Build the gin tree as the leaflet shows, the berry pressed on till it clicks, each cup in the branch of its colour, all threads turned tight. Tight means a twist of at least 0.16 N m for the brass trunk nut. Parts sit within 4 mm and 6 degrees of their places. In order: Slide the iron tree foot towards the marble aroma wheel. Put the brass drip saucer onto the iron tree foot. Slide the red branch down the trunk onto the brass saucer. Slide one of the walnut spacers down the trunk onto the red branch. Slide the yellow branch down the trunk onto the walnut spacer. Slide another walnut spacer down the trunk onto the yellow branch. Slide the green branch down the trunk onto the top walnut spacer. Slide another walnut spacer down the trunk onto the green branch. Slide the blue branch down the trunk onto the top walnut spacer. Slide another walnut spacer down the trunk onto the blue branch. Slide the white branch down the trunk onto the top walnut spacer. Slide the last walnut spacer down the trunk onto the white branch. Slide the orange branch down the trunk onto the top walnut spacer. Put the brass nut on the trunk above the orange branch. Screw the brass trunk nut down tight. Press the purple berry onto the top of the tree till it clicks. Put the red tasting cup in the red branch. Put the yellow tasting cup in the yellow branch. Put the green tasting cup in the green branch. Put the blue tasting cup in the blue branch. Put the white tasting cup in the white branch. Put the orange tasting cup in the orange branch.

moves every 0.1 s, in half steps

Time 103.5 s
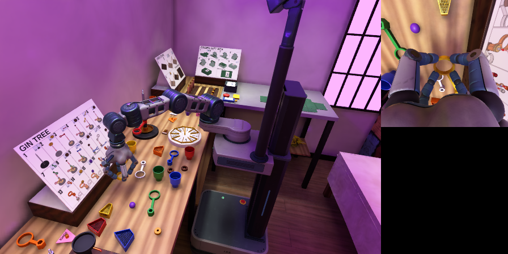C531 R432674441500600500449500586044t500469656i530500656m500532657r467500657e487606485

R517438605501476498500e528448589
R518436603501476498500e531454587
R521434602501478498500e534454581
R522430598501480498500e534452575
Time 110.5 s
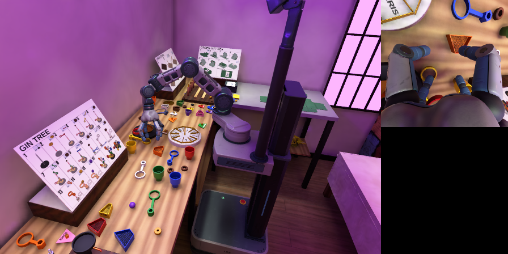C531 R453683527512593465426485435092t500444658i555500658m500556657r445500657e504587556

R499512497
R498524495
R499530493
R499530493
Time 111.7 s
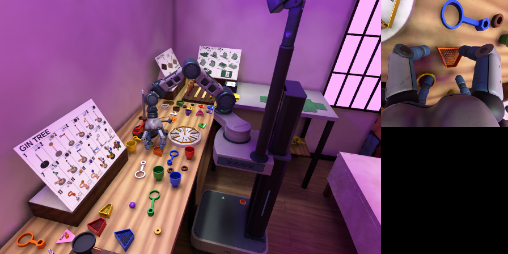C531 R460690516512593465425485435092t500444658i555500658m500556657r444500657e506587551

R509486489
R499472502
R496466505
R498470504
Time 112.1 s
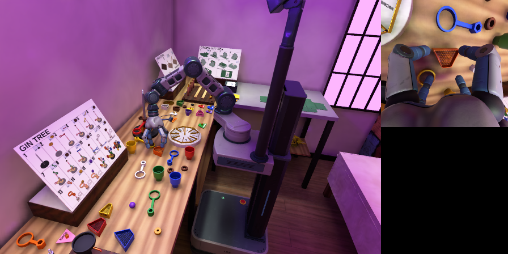C531 R460686515512593465425485435092t500444658i555500658m500556657r444500657e508584551

R499482502
hold
hold
hold
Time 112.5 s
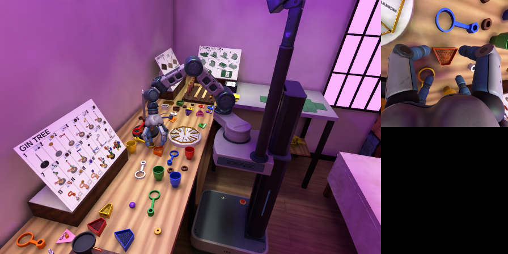C531 R460683515512593465425485435092t500444658i555500658m500556657r444500657e509584551

hold
R494490508511508505500
R486482518523520512500
R479478535536530523500
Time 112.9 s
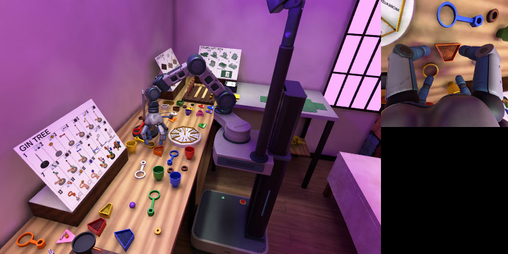C531 R458681518503597475420487441092t500444658i555500658m500556657r444500657e512581550

R471484549543538533500
R458502545545544538500
R449522533542544539500
R451528519533536535500
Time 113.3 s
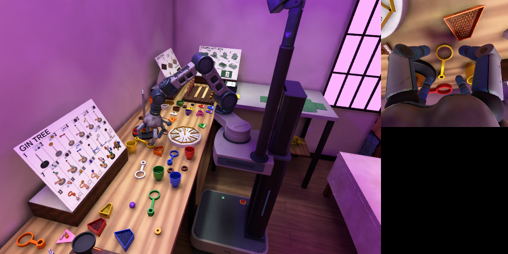C531 R448683527476597507410480462092t500444658i555500658m500556657r444500657e520577541

R465522511523526527500
R482510506515514517500
R493504501
hold
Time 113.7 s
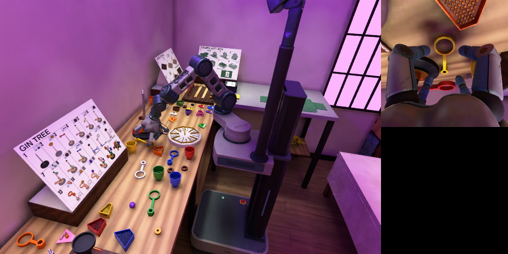C531 R444685529468593517409474469092t500444658i555500658m500556657r444500657e517579535

hold
hold
hold
R497510501
R497520503
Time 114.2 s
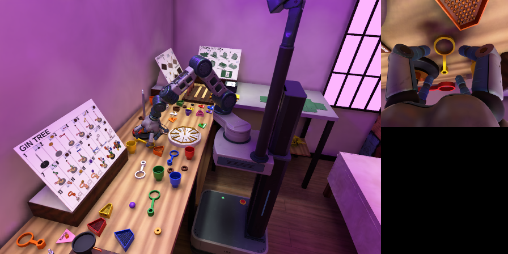C531 R444686529467593517409474468092t500444658i555500658m500556657r444500657e517579535

R495526502
R497526503
R497522503
R499516502
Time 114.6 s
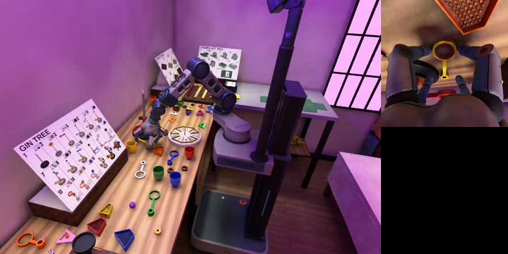C531 R443692530467593518409474468092t500444658i555500658m500556657r444500657e514582534

R500508500
hold
hold
Rt500505500i495500500m500490500r510500500
hold
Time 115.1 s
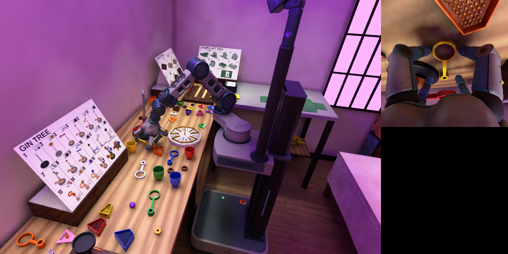C531 R443692529468593517409474468086t500447658i554500657m500552658r448500658e514582534

Rt500505500i495500500m500495500r505500500
Rt500505500i495500500m500496500r504500500
Rt500505500i495500500
Rt500505500i495500500
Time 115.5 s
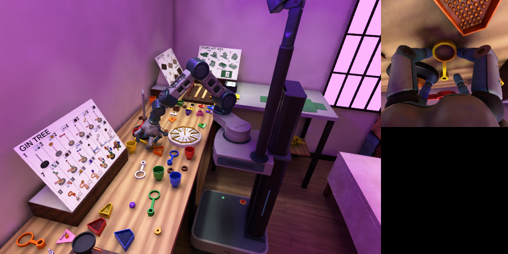C531 R443692529467593517409474468075t500452658i549500658m500547658r454500658e514582534

Rt500509498i486500497m500486497r514500497
Rt500517495i473500492m500473492r526500492
Rt500518495i471500491m500473491r527500491
Rt500511497i480500495m500490497r510500497
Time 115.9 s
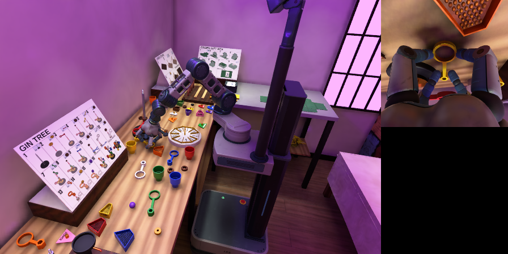C531 R443692529467593517409474468048t500455657i546500657m500522651r478500651e514582534

Rt500506499i486500497m500506502r494500502
Rt500504499i491500498m500515505r486500505
Rt500502500i494500499m500515505r485500505
R500498500t500501500i497500500m500513503r487500503
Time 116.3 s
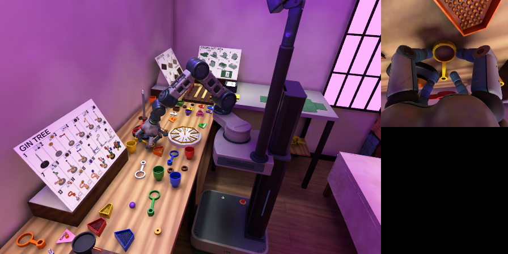C531 R443692529467593517409474468064t500453657i547500657m500536656r465500655e514582534

R500490500t500501500i499500500m500509502r491500502
R503480499t500501500i499500500m500506501r493500501e514494508
R509466495r497500501e526488506
R516458492t500504499i493500498m500497499r503500499
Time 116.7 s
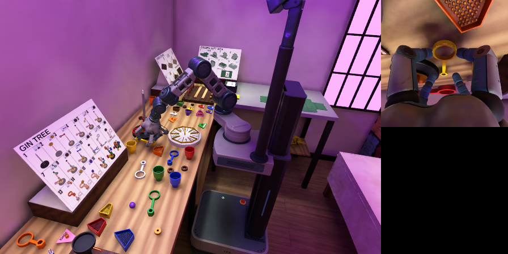C531 R444687529467593517409474468071t500452657i548500657m500543657r457500657e516581535

R516462492t500507499i488500498m500491498r509500498
R512470492t500508498i487500497m500490497r510500497
R506482496t500510498i486500497m500491498r509500498
Rt500507499i490500498m500498500r502500500
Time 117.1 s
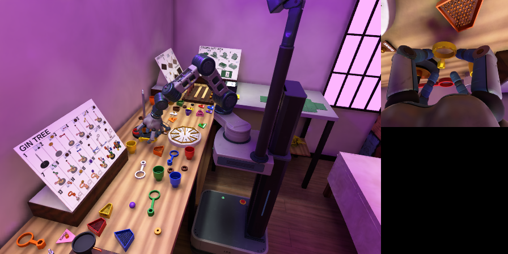C531 R447682528467593517409474468059t500455657i546500657m500533654r467500654e521577536

R500500500t500504500i493500499m500503502r497500502
Rt500503500i495500499m500506502r494500502
Rt500503500i496500500m500506502r494500502
R500492500t500502500i498500500m500506501r494500501
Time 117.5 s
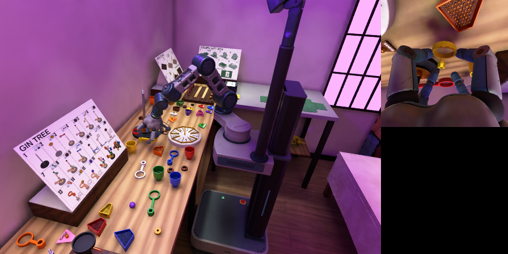C531 R447682528467593517409474468065t500454657i547500657m500538656r462500657e521577536

R502478501m500505501
R506460502t500501500r496500501
R508450501i498500500
R507442503m500502500
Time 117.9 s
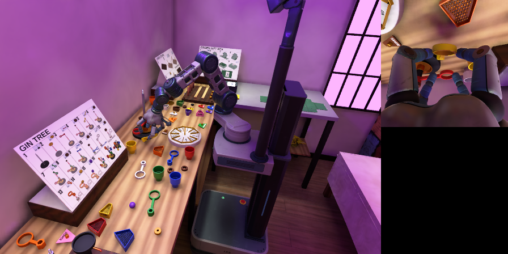C531 R448673528467593517409474468069t500453658i548500658m500542657r458500657e525574537

R506438502r499500500
R506434507
R507434509m500503500r497500500
R506440511
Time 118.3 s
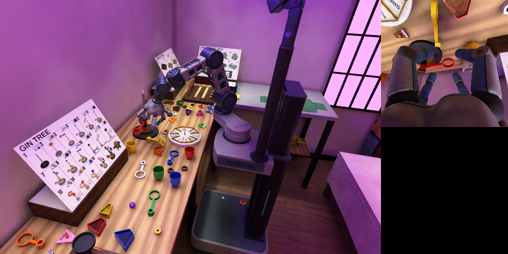C531 R449660529467593517409473468070t500454658i546500658m500543657r457500657e531570541

R505452509
R504470506
R501486503
hold
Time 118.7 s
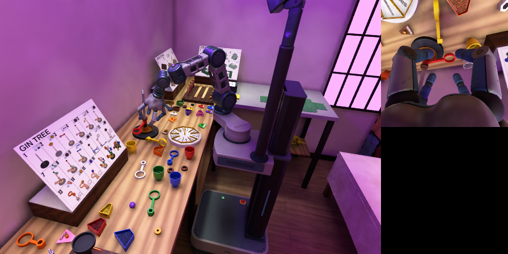C531 R450653531467593517409474468072t500454658i546500658m500545657r455500657e534568542

hold
hold
R502510501494514500500t500512500i488500500m500489500r512500500
R506520502487530499500
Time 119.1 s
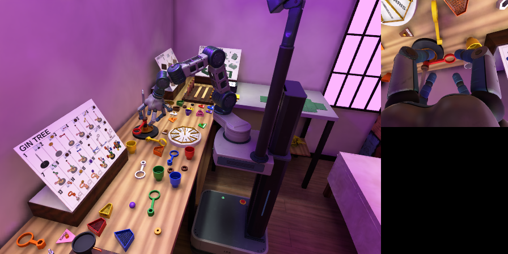C531 R450655530469593517407473475062t500460658i541500658m500541657r460500658e533568542

R507530503479546498500t500511500i489500500m500489500r511500500
R511538505474560496500t500506498i490500497m500491498r510500497
R511540505474568494500t500502500i497500500m500497500r502500500
R511542505474568494500t500507498i490500497m500491497r510500497e481520509
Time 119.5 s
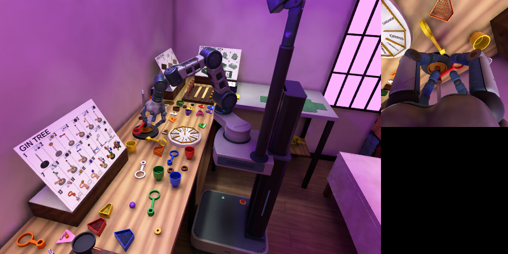C531 R453663531478597512406476522044t500468657i531500657m500532656r469500656e530570543

R511542505477570493500t500498501i502500501m500502501r498500501
R514542508478570491500t500498501m500502501
R510542506480570492500
R511542505482570491500i502500501
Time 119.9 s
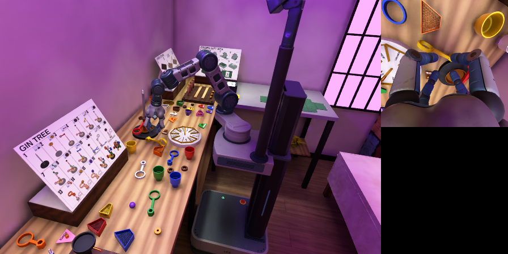C531 R455671532488599507425486564046t500467658i532500657m500532657r469500657e525574544

R513542505486572488500
R511542505488568488500
R507534503491556490500
R507522503492540492500
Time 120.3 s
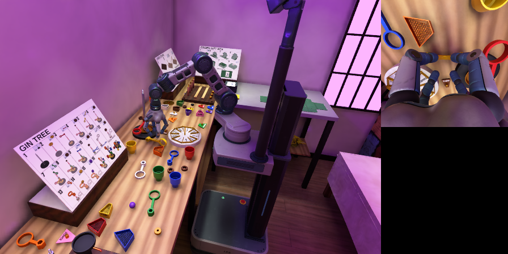C531 R458680533499600501466499594046t500467658i532500658m500533657r468500657e520577546

R504512502495522496500
hold
hold
hold
hold
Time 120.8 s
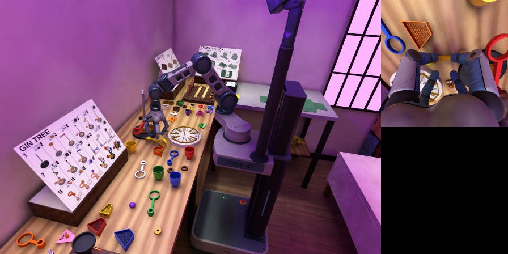C531 R458681533500600499472500596046t500467658i532500658m500533657r468500657e518578546

R500510500
R500520500
R500532500
R500540500
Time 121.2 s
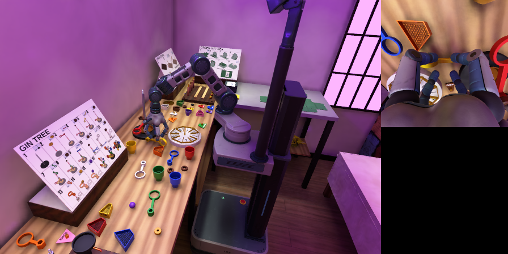C531 R458685533500600499472500596046t500467658i532500658m500533657r468500657e517579546

R500540500
R502536501502498501500e489518495
R502526501e493518497
R500518500500500500500
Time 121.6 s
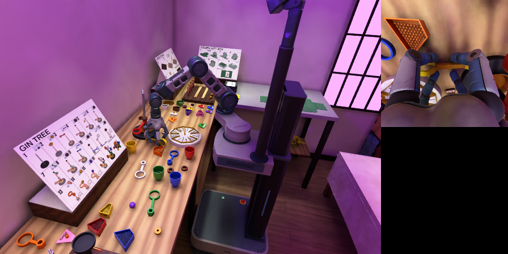C531 R458693533500600500471500596046t500467658i532500658m500533657r468500657e514583545

hold
hold
hold
hold
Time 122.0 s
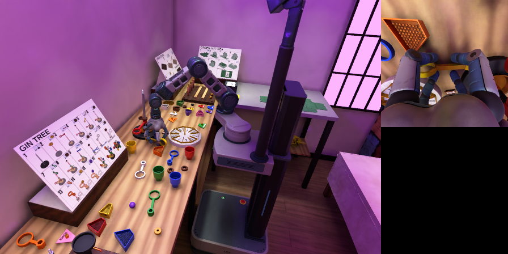C531 R458693533500600500471500596046t500467658i532500658m500533657r468500657e513583545

Rt500513500i488500500m500489500r511500500
hold
Rt500513499i487500499m500488500r512500500
Ri494500499m500495500r505500500
